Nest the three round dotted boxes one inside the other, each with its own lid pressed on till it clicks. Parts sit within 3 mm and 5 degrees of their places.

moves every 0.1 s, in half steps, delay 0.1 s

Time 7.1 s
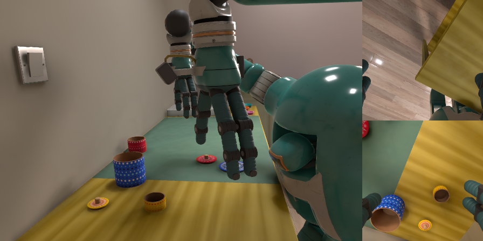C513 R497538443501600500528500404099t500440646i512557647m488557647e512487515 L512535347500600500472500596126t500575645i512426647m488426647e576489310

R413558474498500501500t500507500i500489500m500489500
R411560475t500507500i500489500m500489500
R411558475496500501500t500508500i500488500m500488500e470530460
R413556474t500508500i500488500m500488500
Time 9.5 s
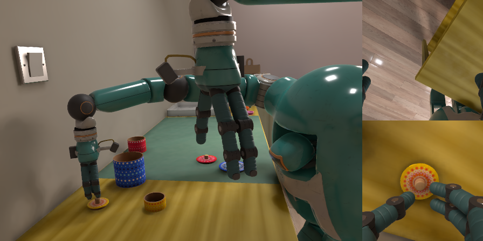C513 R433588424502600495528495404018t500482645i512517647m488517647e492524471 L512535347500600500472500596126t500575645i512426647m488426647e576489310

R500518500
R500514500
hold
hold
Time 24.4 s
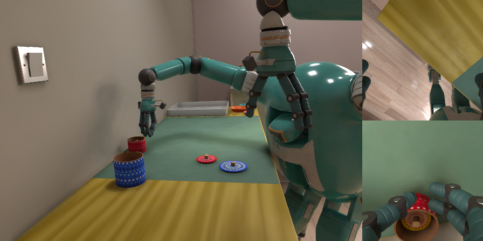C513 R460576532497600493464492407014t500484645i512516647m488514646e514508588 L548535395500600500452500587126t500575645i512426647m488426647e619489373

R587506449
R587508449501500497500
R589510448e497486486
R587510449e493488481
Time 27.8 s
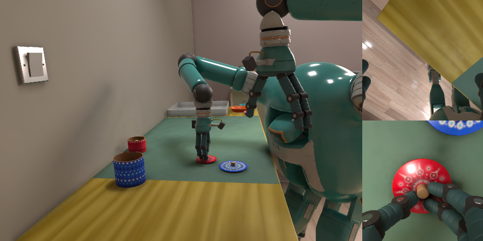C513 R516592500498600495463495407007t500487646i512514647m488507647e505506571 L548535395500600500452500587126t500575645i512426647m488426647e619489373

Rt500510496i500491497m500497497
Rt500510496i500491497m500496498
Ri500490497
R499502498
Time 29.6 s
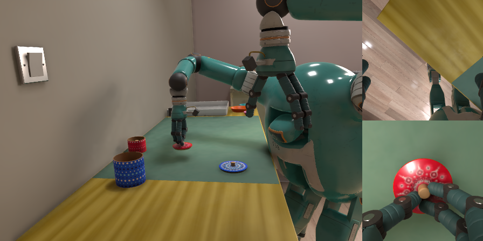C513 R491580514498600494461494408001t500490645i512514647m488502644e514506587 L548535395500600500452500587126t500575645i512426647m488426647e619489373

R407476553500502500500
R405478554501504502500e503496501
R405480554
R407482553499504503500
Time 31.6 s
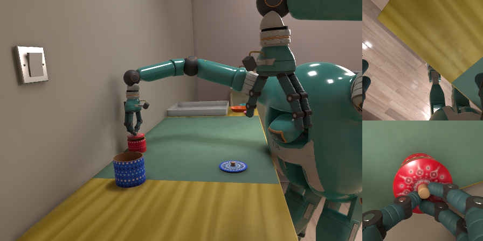C513 R442577543497600494456493411001t500490645i512514647m488502644e509510582 L548535395500600500452500587126t500575645i512426647m488426647e619489373

R500510500
R500510500
R500512500
R500514500
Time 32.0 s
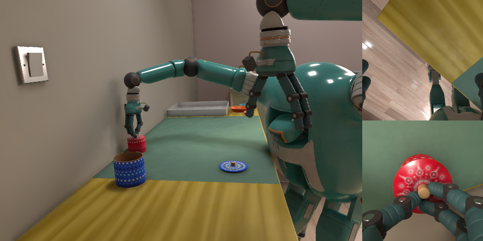C513 R442579543497600494455493411001t500490645i512514647m488502644e509510582 L548535395500600500452500587126t500575645i512426647m488426647e619489373

R500520500
R500522500
hold
Rt500508497i500490496
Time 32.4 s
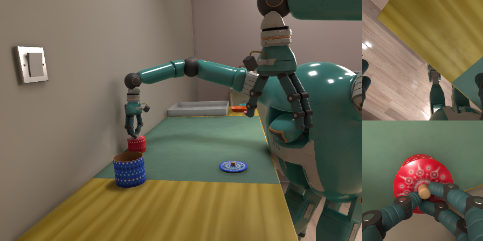C513 R442580543496600493455492411001t500491644i512515647m488502644e509511582 L548535395500600500452500588126t500575645i512426647m488426647e619489373

hold
R499516498
R499498498
R501476491
R503452464
R507438435
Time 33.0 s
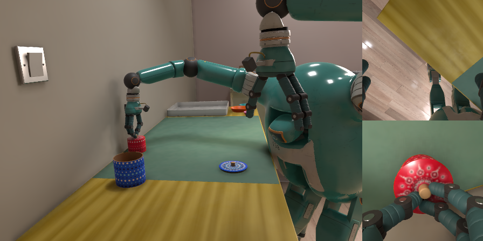C513 R442578542497600494456493411001t500491645i512515647m488503644e509510582 L548535395500600500452500587126t500575645i512426647m488426647e618489373

R509444413e486472452
R510452404
R509458402
R510464399497500499500
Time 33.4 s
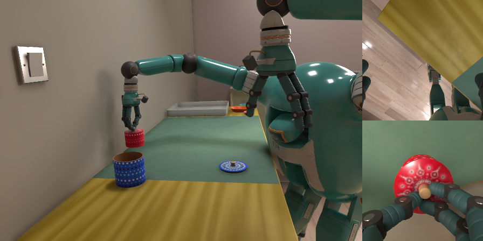C513 R444567528496600494456493411001t500491645i512515647m488503644e506505573 L548534395500600500452500587126t500575645i512426647m488426647e619488373

R511466397
R512468399
R511470397e492482419
R511472397
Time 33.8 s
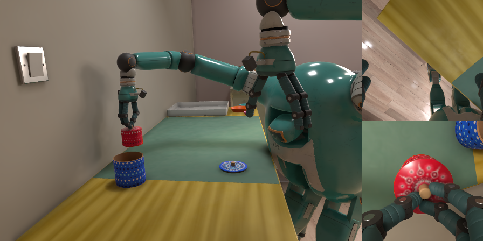C513 R446559503497600493455492411001t500491645i512515647m488503644e503503558 L548535395500600500452500587126t500575645i512426647m488426647e619489373

R511474395
R509476396498500501500
R509484402
R510490410
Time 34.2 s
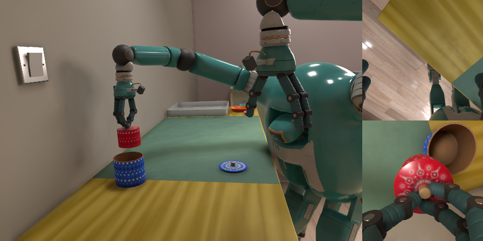C513 R448553481497600493455492411001t500491645i512515647m488503644e502501539 L548535395500600500452500587126t500575645i512426647m488426647e619489373

R508500432
R504506455
R500506478
hold
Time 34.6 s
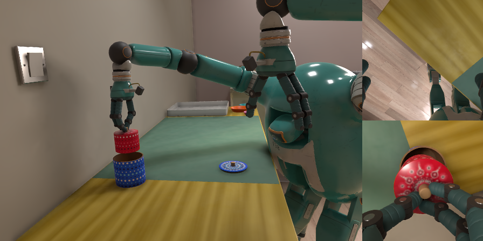C513 R450552466497600492455492411001t500491645i512515647m488503644e503504523 L548535395500600500452500587126t500575645i512426647m488426647e619489373

hold
hold
hold
R500514500e501500508
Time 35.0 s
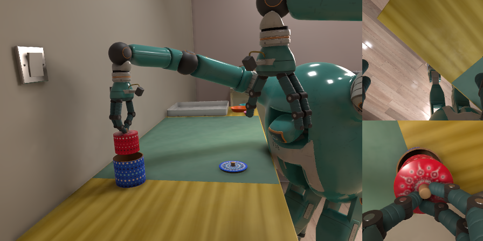C513 R449553465497600492455492411001t500491645i512515647m488503644e503504522 L548535395500600500452500587126t500575645i512426647m488426647e619489373

R500530500e497504510
R500544500e494512511
R499552498e491520510
R499552498e494518511
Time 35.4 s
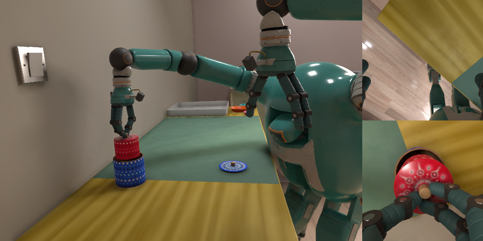C513 R450558465496600492455491411001t500491645i512515647m488503644e502505524 L548535395500600500452500587126t500575645i512426647m488426647e619489373

R500550500
R500548500
R500550500
R500540500
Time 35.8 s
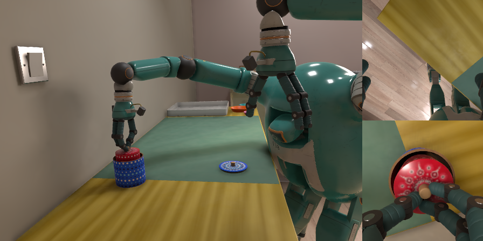C513 R450570464497600492455492411001t500491645i512515647m488503644e501510525 L548535395500600500452500587126t500575645i512426647m488426647e619489373

R500528500i500490497
R500514500
R500506500
hold
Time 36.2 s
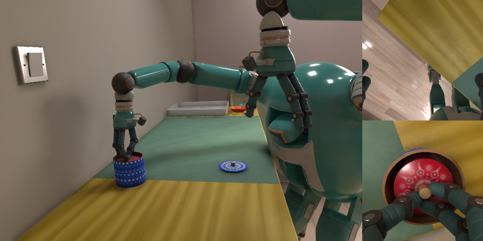C513 R449576464497600492455491411001t500491645i512516647m488503644e500513526 L548535395500600500452500587126t500575645i512426647m488426647e619489373

hold
R500504500
R503510501
R503512501
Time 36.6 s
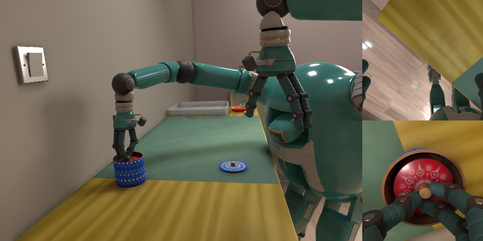C513 R449577464497600492455491411001t500491645i512516647m488503644e500513526 L548535395500600500452500587126t500575645i512426647m488426647e619489373

R500508500
hold
hold
hold
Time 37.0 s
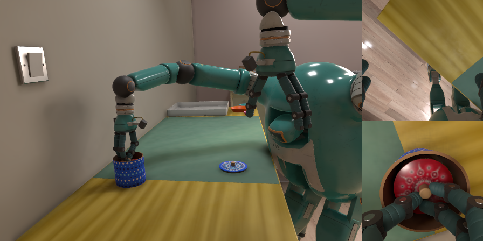C513 R450579464497600492455491411001t500491645i512516647m488503644e499514526 L548535395500600500452500587126t500575645i512426647m488426647e619489373

R500502500
hold
R500502500
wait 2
Rt500504498i500495499
R500500500t500499500i500499500
R500498500t500498500i500501500m500502500
R500492500t500497500i500503500m500503500
R500476500t500496500i500504499m500505500
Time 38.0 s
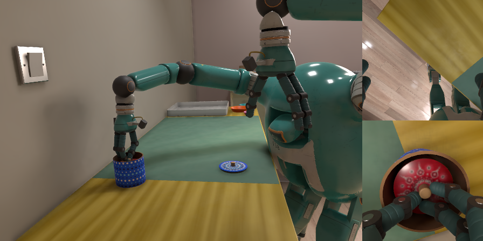C513 R450578464497600492455492411003t500490645i512517648m488503644e499514526 L548535395500600500452500587126t500575645i512426647m488426647e619489373

R504458500t500494500i500505499m500510501
R530456506t500494500i500501499m500510502e508460525
R560466511i500498499m500509502
R583482515t500497501i500497500
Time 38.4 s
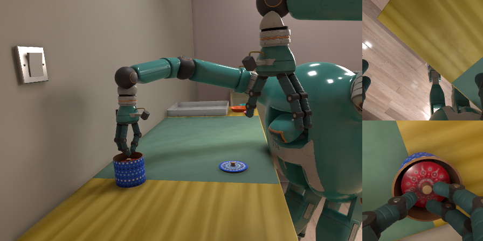C513 R454571465496600492455491411016t500484645i512521647m488512645e500509528 L548535395500600500452500587126t500575645i512426647m488426647e619489373

R598500515502500499500m500503501
R603508516m500502501e509468552 Le500502500
R605512517i500499500e510472543
R605516517501500497500e509480533
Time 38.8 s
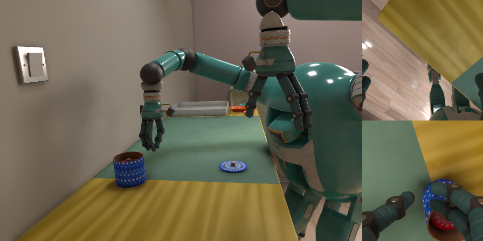C513 R475571468496600493455492411019t500481646i512518647m488516646e502501541 L548535395500600500452500588126t500575645i512426647m488426647e619489373

R605514517e511478528
R605518517501500497500
R603520518
R603520516
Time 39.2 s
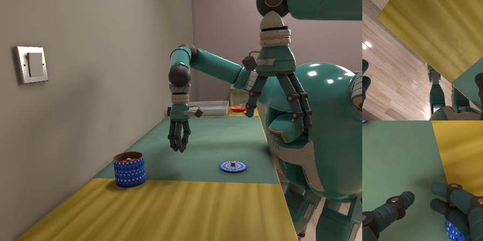C513 R495573472496600493455492411019t500481646i512518647m488517647e504496548 L548535395500600500452500587126t500575645i512426647m488426647e619489373

R603520516502500499500
R603522516504500499500e507484484
R602524514e508482476
R596528514e504488473
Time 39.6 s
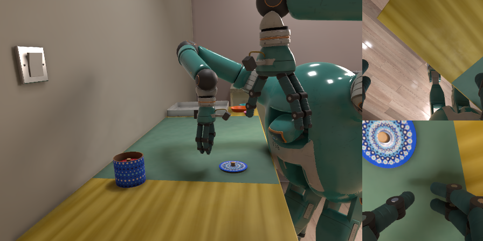C513 R520578476496600495455494411019t500481646i512518647m488517647e505494547 L548535395500600500452500587126t500575645i512426647m488426647e619489373

R585528514501500497500e504492466
R562526510
R539522506
R519516504
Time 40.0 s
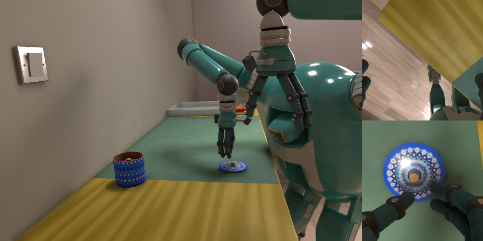C513 R536584478497600495455494411019t500481646i512518647m488517647e506491540 L548535395500600500452500587126t500575645i512426647m488426647e619488373

hold
hold
hold
R501504502
R503510501
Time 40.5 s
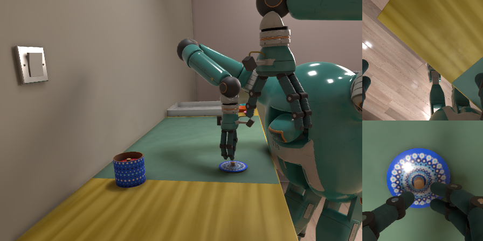C513 R537585478498600495455494411019t500481646i512518647m488517647e506492539 L548535395500600500452500588126t500575645i512426647m488426647e619488373

R503516501
R502518499
R500520500
R500520500
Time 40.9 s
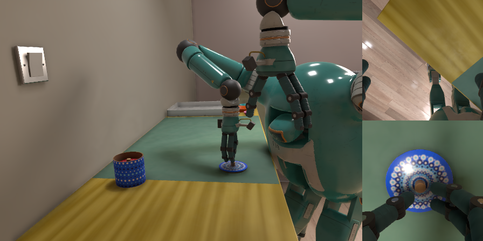C513 R538588478498600495455495411019t500481646i512518647m488517647e505494537 L548535395500600500452500587126t500575645i512426647m488426647e619488373

R500516500
R500510500
hold
R500502500
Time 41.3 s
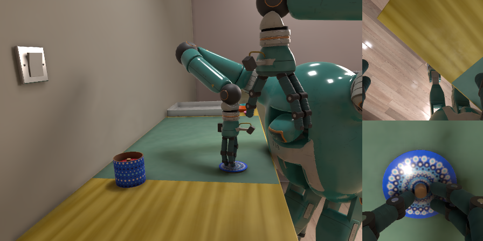C513 R538592478498600495455495411019t500481646i512518647m488517647e504496536 L548535395500600500452500587126t500575645i512426647m488426647e619488373

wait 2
Rt500505500i500495500m500496500
Rt500506500m500495500
Rt500506500i500494500m500495500
R500502500t500506500i500494500m500495500
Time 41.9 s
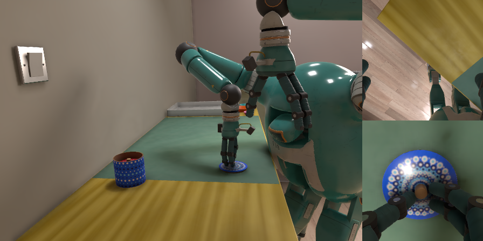C513 R538592478498600495455495411013t500485646i512515647m488514647e504496536 L548535395500600500452500587126t500575645i512426647m488426647e619488373

Rt500501500i500499500m500495500
Rm500495500
Rt500500499m500494500
Rt500504499i500496499m500499500
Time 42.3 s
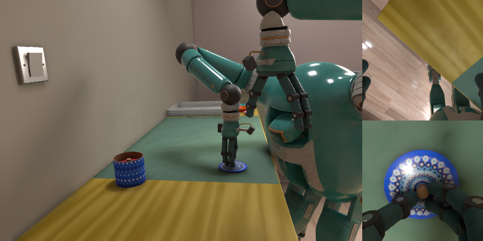C513 R538592478498600495455495411007t500487646i512514648m488510647e504496536 L548535395500600500452500587126t500575645i512426647m488426647e619488373

Rt500507498i500493498m500498499
R500500500t500510496i500491497m500497497
Rt500510496i500490496m500496497
Ri500489496m500496498
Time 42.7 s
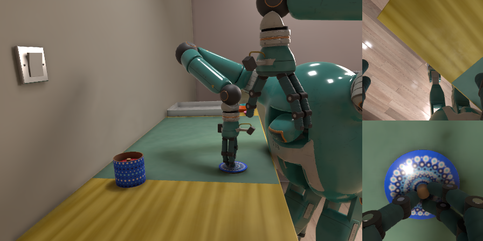C513 R538592478498600495455495411004t500489646i512513648m488505646e504496536 L548535395500600500452500587126t500575645i512426647m488426647e619488373

R500502500
Rm500499500
R500502500
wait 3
R489484500
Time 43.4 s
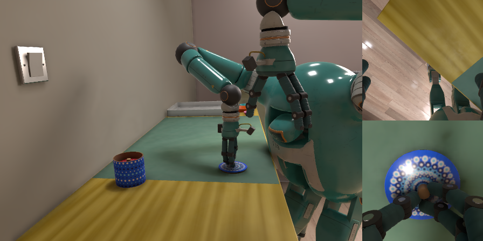C513 R538592478498600495455494411001t500489645i512513647m488502644e504496536 L548535395500600500452500587126t500575645i512426647m488426647e619488373

R473468498
R446458493e507482540
R419456491
R403456488
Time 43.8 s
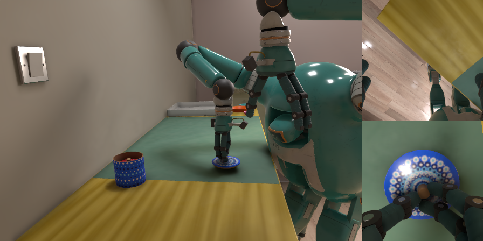C513 R529585478498600495455494411001t500490645i512514648m488502644e505494541 L548535395500600500452500587126t500575645i512426647m488426647e619489373

R396460487
R396464487
R394466487e498504511
R394466487499500503500
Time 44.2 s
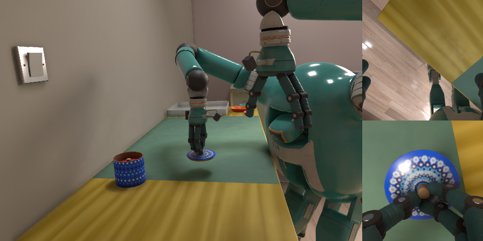C513 R507577475498600495455495411001t500490645i512514648m488502644e505495548 L548535395500600500452500587126t500575645i512426647m488426647e619489373

R394466487
R394470487
R394470486e494510474
R394474487498500501500e495510470
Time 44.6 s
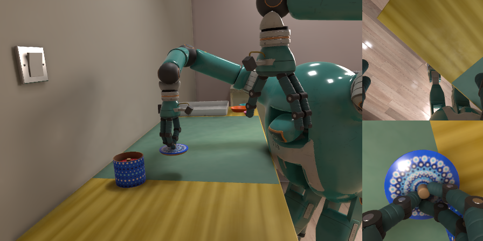C513 R484570472498600495455494411001t500490645i512514648m488502644e503497547 L548535395500600500452500587126t500575645i512426647m488426647e619488373

R394474486
R396476487
R406486489
R428494491499500503500
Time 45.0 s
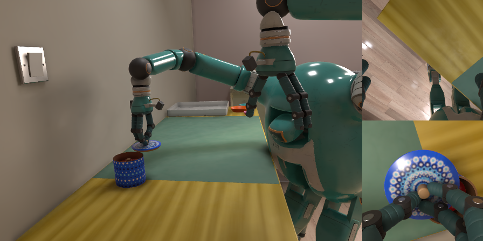C513 R462565470498600494455494411001t500490645i512514648m488502644e502501538 L548535395500600500452500587126t500575645i512426647m488426647e619488373

R450502494
R475504497
hold
hold
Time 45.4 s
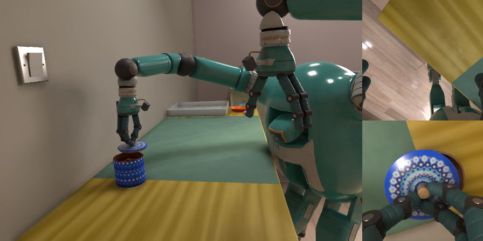C513 R453565468497600494455493411001t500490645i512514648m488502644e501506531 L548535395500600500452500587126t500575645i512426647m488426647e619488373

hold
R491506488t500507497i500488495
R483512479
R485516478
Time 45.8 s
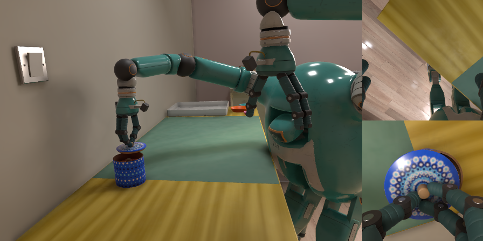C513 R452566467497600494455493411001t500489645i512513647m488502644e501506530 L548535395500600500452500587126t500575645i512426647m488426647e619488373

R490516485
R495516491
R497514497
R500512500
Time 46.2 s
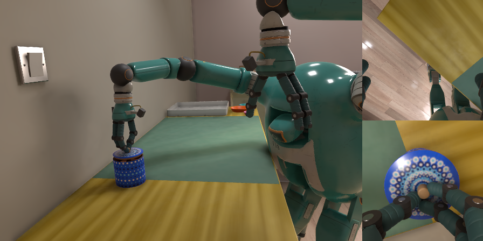C513 R450569464497600494455493411001t500489645i512513647m488502644e501510524 L548535395500600500452500587126t500575645i512426647m488426647e619488373

R500510500
R500510500
R500512500e502496499
R500514500e500500500
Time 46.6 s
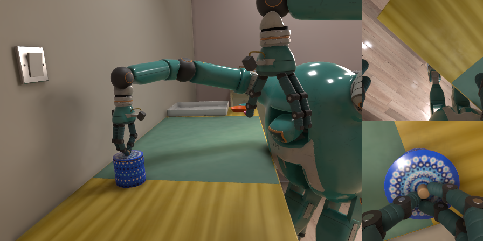C513 R450572464497600493455493411001t500490645i512513647m488502644e500511524 L548535395500600500452500587126t500575645i512426647m488426647e619488373

R500520500e498506501
hold
R498518501
hold
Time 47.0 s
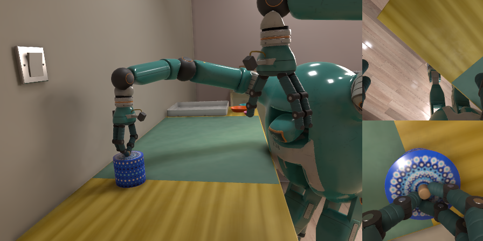C513 R450572464497600493455492411001t500490644i512514647m488502644e501511524 L548535395500600500452500587126t500575645i512426647m488426647e619489373

hold
R500506500t500504499i500491497
R500496500t500501500i500497499
R500492500t500499500i500501500m500501500
R500488500t500498499i500502500m500503500
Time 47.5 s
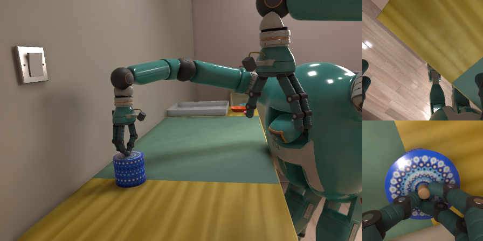C513 R450572464497600494455493411002t500489645i512515647m488502644e501511524 L548535395500600500452500587126t500575645i512426647m488426647e619489373

R500476500t500497499i500503500m500504500
R500464500t500496500i500504500m500505501
R505450502t500488501i500511500m500517502
R512438508t500480501i500517499m500522502
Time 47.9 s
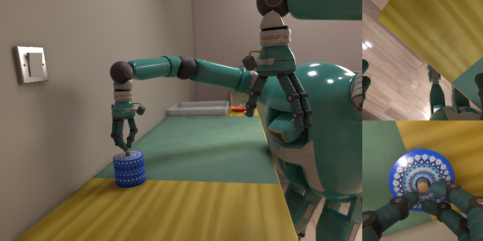C513 R450566464497600494455493411010t500486645i512518648m488506644e501509524 L548535395500600500452500587126t500575645i512426647m488426647e619489373

R526430518t500474501i500523499m500528502
R541432527t500472500i500526499m500531501e510448548
R546444529t500472500i500528500m500533501e512452553
R545460528t500474500i500527500m500529500e511462550
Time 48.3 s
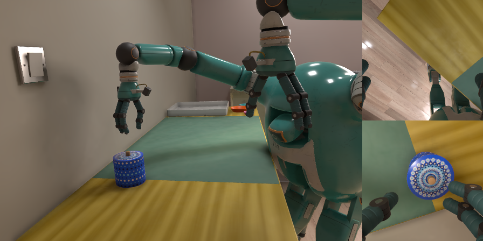C513 R456551468496600493455492411067t500456646i512544647m488538647e503500530 L548534395500600500452500587126t500575645i512426647m488426647e619488373

R533482519t500474500i500522500m500530499
R517482511t500483500
R508496505t500492500i500510499
Rt500494499
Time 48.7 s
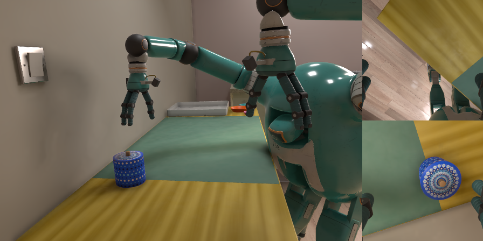C513 R462547472497600494455493411126t500428646i512570647m488572647e505495538 L548535395500600500452500587126t500575645i512426647m488426647e619489373

R500500500t500497499m500501500
hold
hold
hold
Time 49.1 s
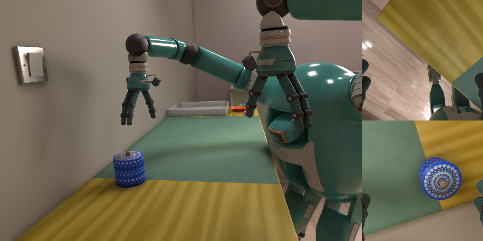C513 R462547472497600494455493411126t500425646i512574646m488574647e505495538 L548535395500600500452500587126t500575645i512426647m488426647e619489373

hold
hold
hold
hold
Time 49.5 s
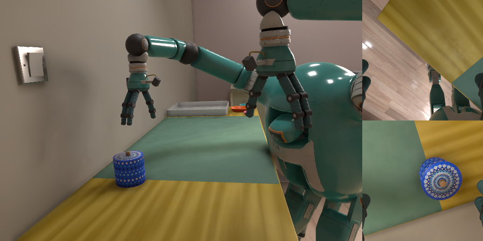C513 R462547472497600494455493411126t500425645i512574646m488574647e505495538 L548535395500600500452500587126t500575645i512426647m488426647e619489373

hold
hold
hold
hold
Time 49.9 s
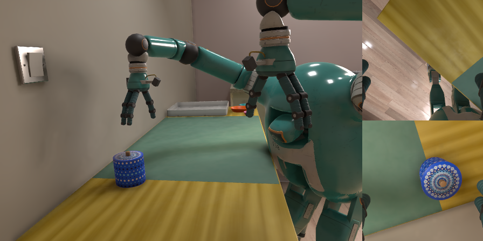C513 R462547472497600494455493411126t500425645i512574646m488574647e505495538 L548535395500600500452500587126t500575645i512426647m488426647e619489373

done
